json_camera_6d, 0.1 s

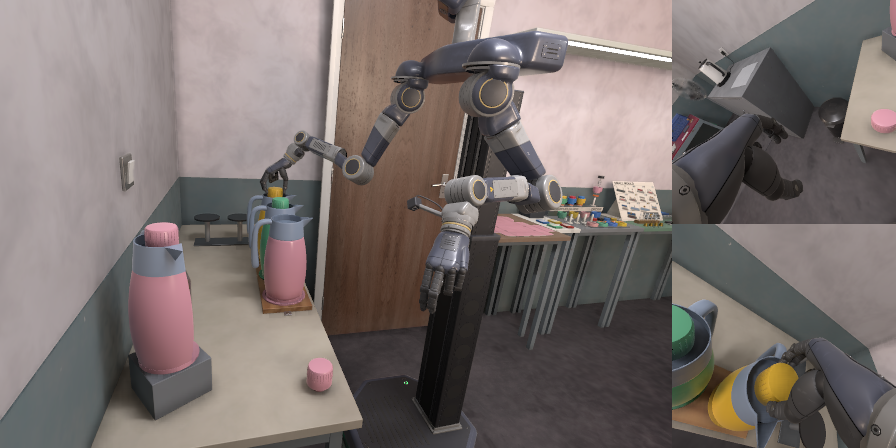R -254 -138 1491, -8 96 28, -98 -3 -17, 53, tips 15 10 124, 24 78 125, 6 79 125, -10 43 56, -22 42 51. L 201 152 748, -7 95 29, 45 -23 86, 67, tips 15 -6 124, 24 -87 125, 7 -87 125, -10 -41 65, -22 -39 59. Base. Camera 635, 8 -95 -29
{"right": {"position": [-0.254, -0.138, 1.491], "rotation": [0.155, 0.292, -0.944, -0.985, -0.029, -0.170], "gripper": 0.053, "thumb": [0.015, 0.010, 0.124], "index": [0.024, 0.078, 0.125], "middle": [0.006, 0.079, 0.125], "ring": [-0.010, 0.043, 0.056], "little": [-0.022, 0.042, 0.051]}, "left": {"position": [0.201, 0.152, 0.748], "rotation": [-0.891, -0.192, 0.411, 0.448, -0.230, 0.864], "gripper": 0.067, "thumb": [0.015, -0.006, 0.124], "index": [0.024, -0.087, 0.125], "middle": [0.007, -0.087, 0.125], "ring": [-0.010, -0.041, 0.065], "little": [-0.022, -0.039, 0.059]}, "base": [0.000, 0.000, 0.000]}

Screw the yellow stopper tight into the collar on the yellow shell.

{"right": {"position": [-0.254, -0.136, 1.493], "rotation": [-0.276, 0.253, -0.927, -0.958, -0.152, 0.244], "gripper": 0.038, "thumb": [0.018, 0.040, 0.119], "index": [0.022, 0.063, 0.123], "middle": [0.006, 0.066, 0.122], "ring": [-0.010, 0.043, 0.056], "little": [-0.021, 0.042, 0.051]}, "left": {"position": [0.200, 0.152, 0.748], "rotation": [-0.891, -0.191, 0.412, 0.449, -0.231, 0.863], "gripper": 0.066, "thumb": [0.015, -0.006, 0.124], "index": [0.024, -0.088, 0.125], "middle": [0.007, -0.087, 0.125], "ring": [-0.010, -0.041, 0.065], "little": [-0.021, -0.039, 0.059]}, "base": [0.000, 0.000, 0.000]}
